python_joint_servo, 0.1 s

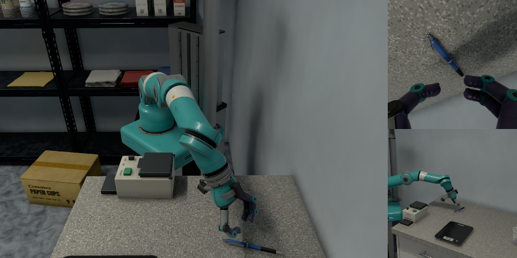R joints -62 62 34 -137 -73 72, 285 589 57, -12 49 -86, -99 -9 9, 27, tips 0 -21 108, 10 20 109, -10 20 109. Torso joints 536. Camera 703 853 612, -60 -61 -52, -71 71 -1
arm.servo_j([-1.086, 1.080, 0.599, -2.399, -1.278, 1.260])
arm.gripper.move(0.027)
arm.move_thumb(0.000, -0.021, 0.108)
arm.move_index(0.010, 0.020, 0.109)
arm.move_middle(-0.010, 0.020, 0.109)
torso.move(0.536)

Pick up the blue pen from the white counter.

arm.servo_j([-1.088, 1.174, 0.520, -2.403, -1.260, 1.251])
